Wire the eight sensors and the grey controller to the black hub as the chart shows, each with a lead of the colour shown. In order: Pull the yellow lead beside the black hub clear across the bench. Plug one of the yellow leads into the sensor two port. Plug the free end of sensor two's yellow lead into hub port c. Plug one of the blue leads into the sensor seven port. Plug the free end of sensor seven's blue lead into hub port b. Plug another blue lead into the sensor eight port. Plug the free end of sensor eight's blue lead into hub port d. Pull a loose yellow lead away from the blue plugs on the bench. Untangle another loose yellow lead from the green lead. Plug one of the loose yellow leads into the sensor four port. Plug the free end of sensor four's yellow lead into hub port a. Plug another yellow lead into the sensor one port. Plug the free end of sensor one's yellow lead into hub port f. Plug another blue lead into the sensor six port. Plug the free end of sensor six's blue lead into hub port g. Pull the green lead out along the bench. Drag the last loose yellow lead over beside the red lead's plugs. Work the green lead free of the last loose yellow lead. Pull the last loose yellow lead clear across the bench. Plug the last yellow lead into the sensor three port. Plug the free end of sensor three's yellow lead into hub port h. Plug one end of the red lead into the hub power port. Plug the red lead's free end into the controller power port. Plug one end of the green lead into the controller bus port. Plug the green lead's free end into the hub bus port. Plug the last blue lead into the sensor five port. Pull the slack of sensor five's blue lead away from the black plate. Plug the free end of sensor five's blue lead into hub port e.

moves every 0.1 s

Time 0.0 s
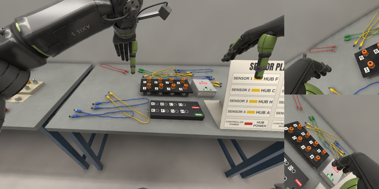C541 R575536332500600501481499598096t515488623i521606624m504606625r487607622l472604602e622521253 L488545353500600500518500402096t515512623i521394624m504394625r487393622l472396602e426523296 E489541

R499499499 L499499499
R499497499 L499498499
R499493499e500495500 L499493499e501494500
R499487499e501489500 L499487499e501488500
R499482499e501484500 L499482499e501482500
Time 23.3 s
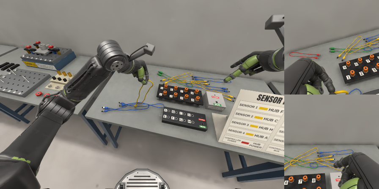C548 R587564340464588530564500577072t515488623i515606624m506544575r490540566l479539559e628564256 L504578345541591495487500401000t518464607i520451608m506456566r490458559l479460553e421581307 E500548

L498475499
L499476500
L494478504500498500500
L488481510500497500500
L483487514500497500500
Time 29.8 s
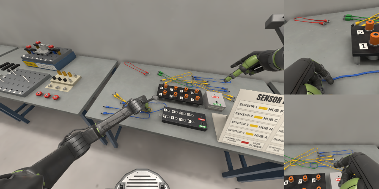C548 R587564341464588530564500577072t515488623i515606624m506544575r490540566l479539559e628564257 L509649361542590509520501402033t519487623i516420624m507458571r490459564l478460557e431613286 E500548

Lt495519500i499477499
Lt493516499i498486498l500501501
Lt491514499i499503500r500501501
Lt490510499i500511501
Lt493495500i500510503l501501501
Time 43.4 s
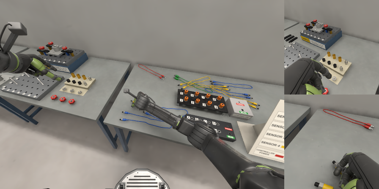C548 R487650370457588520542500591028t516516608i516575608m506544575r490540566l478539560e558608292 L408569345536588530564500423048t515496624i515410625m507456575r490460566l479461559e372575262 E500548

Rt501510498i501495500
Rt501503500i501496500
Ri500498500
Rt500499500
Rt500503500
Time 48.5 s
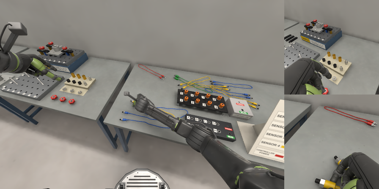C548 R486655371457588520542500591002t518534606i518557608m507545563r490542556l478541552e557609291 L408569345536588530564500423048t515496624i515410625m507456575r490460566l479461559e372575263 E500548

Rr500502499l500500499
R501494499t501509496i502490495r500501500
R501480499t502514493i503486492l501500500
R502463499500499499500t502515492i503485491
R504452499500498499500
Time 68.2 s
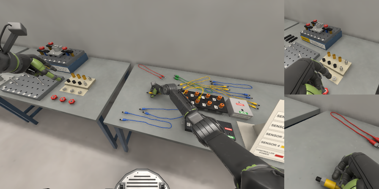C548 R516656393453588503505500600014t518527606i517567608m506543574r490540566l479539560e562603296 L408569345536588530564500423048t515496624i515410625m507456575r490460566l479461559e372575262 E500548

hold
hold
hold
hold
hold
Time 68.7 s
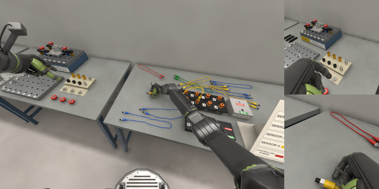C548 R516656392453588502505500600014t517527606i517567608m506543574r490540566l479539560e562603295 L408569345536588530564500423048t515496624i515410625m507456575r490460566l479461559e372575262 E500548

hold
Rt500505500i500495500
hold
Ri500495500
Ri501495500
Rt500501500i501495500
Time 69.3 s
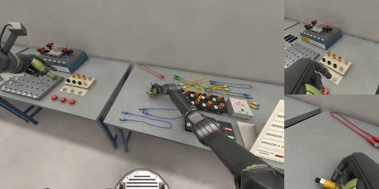C548 R516656392453588502505500600006t518532606i518561608m506543574r490540566l479539560e562603295 L408569345536588530564500423048t515496624i515410625m507456575r490460566l479461559e372575262 E500548

Rt500502500i501495500
Rt500503500i500495500
Rt500500499i500499499
R501500499t500502498i500497497m500500498r500500498l500500498
Rt500505497i501495496m500500497r500500497l501500497
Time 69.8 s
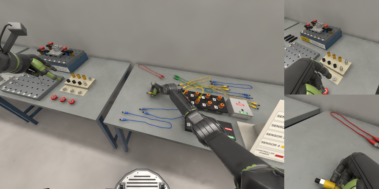C548 R516656392453588503505500600004t518532606i518558607m506543574r490540565l478539559e562603295 L408569345536588530564500423048t515496624i515410625m507456575r490460566l479461559e372575262 E500548

R500500499t500504498i501496498m500500497
Rt500504499i501495499m500500497r500500497l501501497
Rt500503499i501496499m500500497r500500497
R501500498i501495498m500500497l500500498
R501501498t500504498i501494497m500500497r500500497l500500498
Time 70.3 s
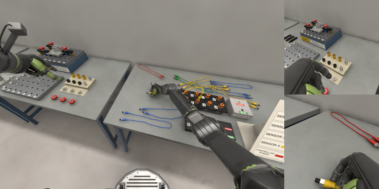C548 R516656392453588503505500600002t518534606i519558608m506544569r490540561l479540555e562603295 L408569345536588530564500423048t515496624i515410625m507456575r490460566l479461559e372575262 E500548

Rm500500497l500500498
Rm500500497r500501497l500501498
Rt500504498m500500497l500501498
hold
Rm500501498r499501499l500501499
hold
R501498499t500506497i501492496r499502499
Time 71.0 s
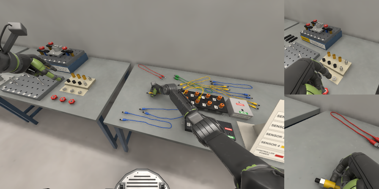C548 R516656392453588503505500600002t518534606i519558608m507544563r490542557l478542551e562603295 L408569345536588530564500423048t515496624i515410625m507456575r490460566l479461559e372575262 E500548

R501486498t501511495i502488494r500501500
R501470498t501511494i502488493r500501500
R503455499501500500500t501507497i501492496r500501499
R506447499501499500500t501506497i499493496
R511446499502497500500t501508496i500492495
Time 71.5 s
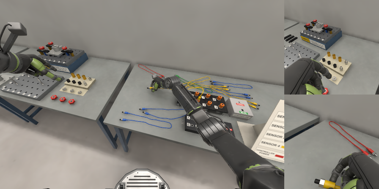C548 R517639392453588503505499600002t518534606i519557608m507545563r490543556l478542551e568602296 L408569345536588530564500423048t515496624i515410625m507456575r490460566l479461559e372575262 E500548

R517448499503495500500t501509495i501490494
R522450499504493500500t501511494i502489493
R525450500504493500500t502512494i503488493
R527451499505492499500t502514493i503486492
R530453499506491498500t502512494i503488493
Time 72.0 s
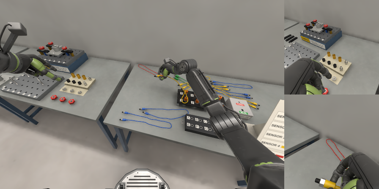C548 R528611392454589505493491599002t518534606i518557607m507545563r490543556l478542551e579594298 L408569345536588530564500423048t515496624i515410625m507456575r490460566l479461559e372575262 E500548

R535460499508491497500t501510495i502490495
R540468499510490496500t501506497i501494497m500501499
R542481497512490495500t501505497
R541491495514490493500
R535498489514491491500t501506497e526502482
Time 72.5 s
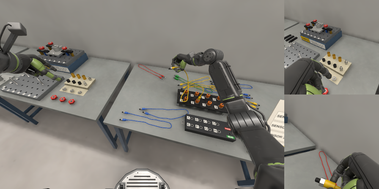C548 R549597392461591515474473593003t518534606i518557608m506546562r490543556l478542551e591589295 L408569345536588530564500423048t515496624i515410625m507456575r490460566l479461559e372575262 E500548

R530499482514492490500t500505497e527504477
R526500476513492490500
R523500472513493489500
R521501470512493488500t500507497i501492496
R520500469512493488500t501508496i502491495
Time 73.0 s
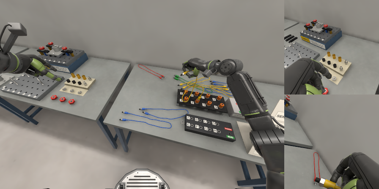C548 R564598380477591534454459579003t518534606i518557608m506546562r490543556l478542551e606592279 L408569345536588530564500423048t515496624i515410625m507456575r490460566l479461559e372575262 E500548

R519500468512493488500t501510495i502489494
R519501468512493488500t501512494i502488493
R518502469512493488500t501513493i503487492
R518503471512493488500t501514492
R517505472511493488500t501515492i503485491
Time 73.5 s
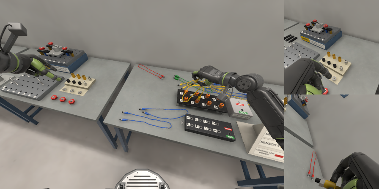C548 R574598364493584553434456561002t518534606i518557607m506546562r490543556l478542551e619590258 L408569345536588530564500423048t515496624i515410625m507456575r490460566l479461559e372575262 E500548

R516507473511493487500t502515492
R515508474510493487500
R515509475510493487500
R515510476510493486500e507490469
R514511477510493486500
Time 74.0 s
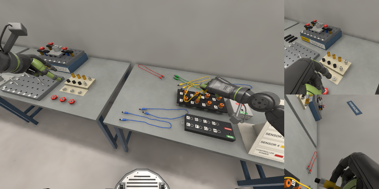C548 R583602351505572569417465543002t518534606i519557608m506546562r490543556l478542551e626582239 L408569345536588530564500423048t515496624i515410625m507456575r490460566l479461559e372575263 E500548

R513511477510493486500
R514511477510493485500
R515510476510493485500
R515511476510493486500
R515513477510493486500
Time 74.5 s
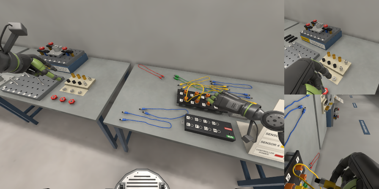C548 R591608339512555582405483526002t518534606i519557608m506546562r490543556l478542551e620590222 L408569345536588530564500423048t515496624i515410625m507456575r490460566l479461559e372575263 E500548

R514516478510493486500
R512527481509494487500
R510537486507495490500
R505536492504497494500t502513493i502487492
R501527498t501509496i501491495e489511498
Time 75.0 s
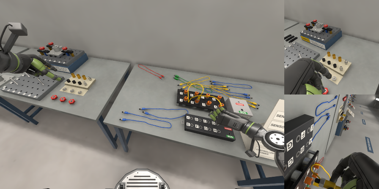C548 R597623331514541590401499515002t518534606i519557608m506546562r490543556l478542551e607603212 L408569345536588530564500423048t515496624i515410625m507456575r490460566l479461559e372575263 E500548

R500515500t501507497i501493496
Ri501493497
hold
hold
R501513500
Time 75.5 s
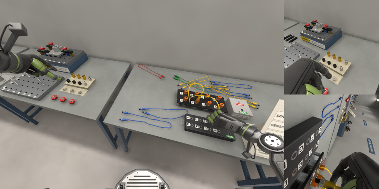C548 R597627331514541590401500515003t518534606i519557608m506546562r490543556l478542551e606604212 L408569345536588530564500423048t515496624i515410625m507456575r490460566l479461559e372575263 E500548

R501525501
R501522501
R500514500i501492496
R500506499
hold
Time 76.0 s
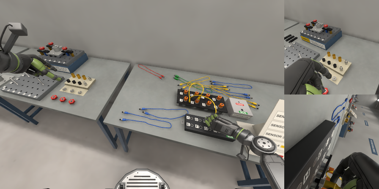C548 R598637331514541590401500515003t518534606i518557608m506546562r490543556l478542551e602608213 L408569345536588530564500423048t515496624i515410625m507456575r490460566l479461559e372575263 E500548

hold
hold
R500501500
R500502500
R499503500
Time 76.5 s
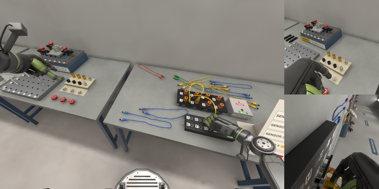C548 R598637331514541590401500515003t518534606i518557608m506546562r490543556l478542551e602609213 L408569345536588530564500423048t515496624i515410625m507456575r490460566l479461559e372575263 E500548

R500503499
R500504499
R500504500
R500503500
Rt502509496i502491495
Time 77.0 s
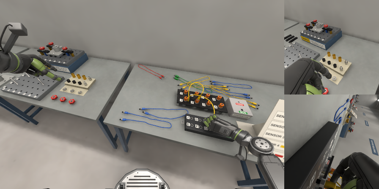C548 R597639331514541590401500515003t517534606i518557608m506546562r490543556l478542551e601610214 L408569345536588530564500423048t515496624i515410625m507456575r490460566l479461559e372575263 E500548

Rt502510495i502489494
Rt502512494i502488493
Rt502515492i503485491m500499501
R503501499t504522486i505479485
R504501499t504523486
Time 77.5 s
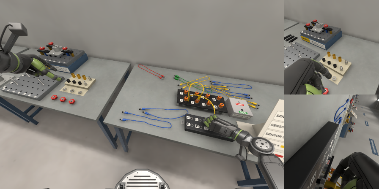C548 R598639331514541590401500515001t517535606i519557608m507545563r490543556l478542551e601610213 L408569345536588530564500423048t515496624i515410625m507456575r490460566l479461559e372575263 E500548

R504502499i505478485
R503503499i505478484
R502506499
R502509499
R502511499
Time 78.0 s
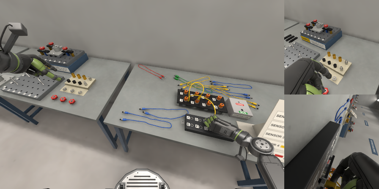C548 R598640331514540591401500515000t517535606i518557608m507545563r490543556l478542551e601610214 L408569345536588530564500423048t515496624i515410625m507456575r490460566l479461559e372575263 E500548

R502512499
R502512499
R502510499
hold
hold
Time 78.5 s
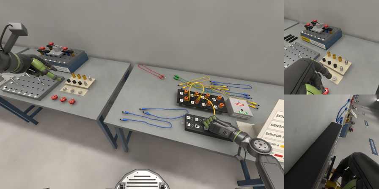C548 R598641331514540591401500515000t516536606i518557608m507545563r490543556l478542551e600611214 L408569345536588530564500423048t515496624i515410625m507456575r490460566l479461559e372575263 E500548

R502505499t503517490i504482489e502498499
R502502499t501506497i501493497e503497498
R502501499t500499500i500501500e501499499
Rt500497500i500503500
Rt500495500i500504500
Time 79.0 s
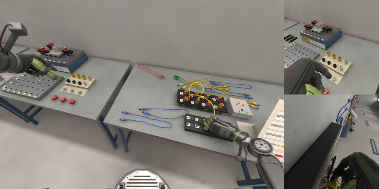C548 R598641330514541590401500515005t516533606i518561609m507545563r490543556l478542551e601610214 L408569345536588530564500423048t515496624i515410625m507456575r490460566l479461559e372575263 E500548

Rt500492501i499507499m500499505r500498504l501498502
Rt501497501m500498507r500499503l501497503
Ri499503499m500499507r500498506l500499504
Ri500499500m500500506l500499503
Rr500500504
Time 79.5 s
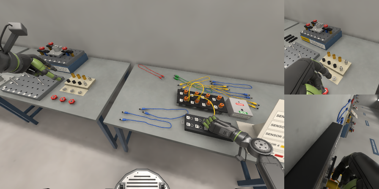C548 R598642330514541590401500515011t517529607i517566608m507543572r490541562l478539556e600610214 L408569345536588530564500423048t515496624i515410625m507456575r490460566l479461559e372575263 E500548

R500500500i500499500m500501503r500500502l500500502
Rr500500502l501500502
Rr500500502
Rr500500502l500500502
Rl500500502
Rr500499501
R499494493t499489501i499512500
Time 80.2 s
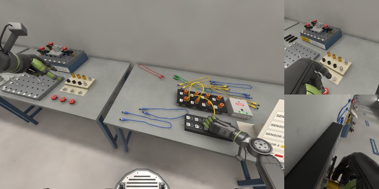C548 R598642330514541590401500515011t517529607i517565608m507544574r490541566l479539559e600610214 L408569345536588530564500423048t515496624i515410625m507456575r490460566l479461559e372575263 E500548

R497486483t498483508i498521512
R497474477t498480515i498518516
R497460477t500485514e509479475
R495452484499500501500t500492508i500505505e516473481
R490451493496500503500e522471493
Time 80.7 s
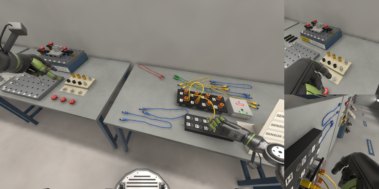C548 R596625321514542590401500515046t516505623i515588624m507544574r490540566l479539559e604601203 L408569345536588530564500423048t515496624i515410625m507456575r490460566l479461559e372575263 E500548

R482461503492500506500t499498501e527472506
R474478512488501509500e531474520
R469491516486501511500e532474530
R468497517485501512500e529476537
R468501517485501512500e525476542
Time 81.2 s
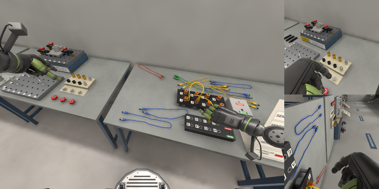C548 R582615327506562578403487518049t515503624i515590625m507544574r490540566l479539559e620586214 L408568345536588530564500423048t515496624i515410625m507456575r490460566l479461559e372575263 E500548

R468501518485501512500
R469501516485501511500
R472502514485501510500e510485542
R475502513485502509500e499507535
R477502511485503509500
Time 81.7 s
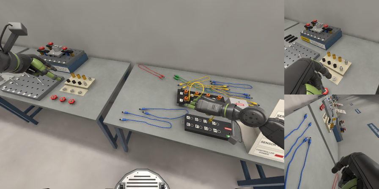C548 R565617335494581558407474526049t515503624i515590625m507544574r490540566l479539559e627578237 L408569345536588530564500423048t515496624i515410625m507456575r490460566l479461559e372575263 E500548

R478501509485504509500
R480502507484505508500
R483502506484506507500
R485502504484506507500
R486503503484507506500
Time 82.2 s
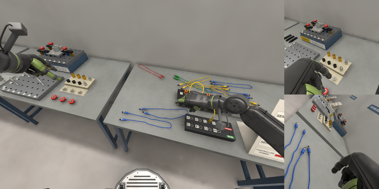C548 R555619338485593532415471544049t515503624i515590625m507544574r490540566l479539559e621588250 L408569345536588530564500423048t515496624i515410625m507456575r490460566l479461559e372575263 E500548

R484503502484507505500
R482503501484508505500
R479503501485510505500
R476504500486512504500
R473504498487513504500
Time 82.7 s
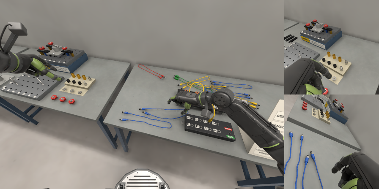C548 R543622338479597507427480566049t515503624i515590625m507544574r490540566l479539559e614595260 L408569345536588530564500423048t515496624i515410625m507456575r490460566l479461559e372575262 E500548

R471504498488513503500
R469504498489514503500
R467503497489515503500
R465503497490516503500
R463504497492516504500
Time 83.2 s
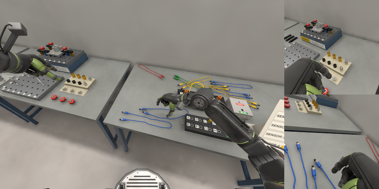C548 R525625337472596492449492586049t515503624i515590625m507544574r490540566l479539559e602604269 L408569345536588530564500423048t515496624i515410625m507456575r490460566l479461559e372575262 E500548

R459504497494517505500
R457504497495518505500
R456504497497518505500
R455504498498518506500
R454504498498518506500
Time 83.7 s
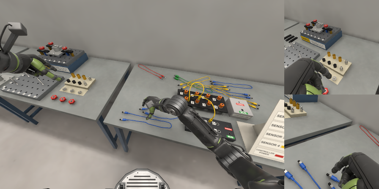C548 R501627336460592495481497598049t515503624i515590625m507544574r490540566l479539559e581616272 L408569345536588530564500423048t515496624i515410625m507456575r490460566l479461559e372575262 E500548

R455508498498517505500
R456516498498516505500e459511498
R463522498498513504500e474504502
R479524499500507502500e488502499
R492520499
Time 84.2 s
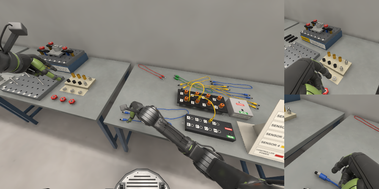C548 R480637336454589503506500600049t515503624i515590625m507544574r490540566l479539559e563622272 L408569345536588530564500423048t515496624i515410625m507456575r490460566l479461559e373575263 E500548

R499511499
hold
hold
hold
hold
hold
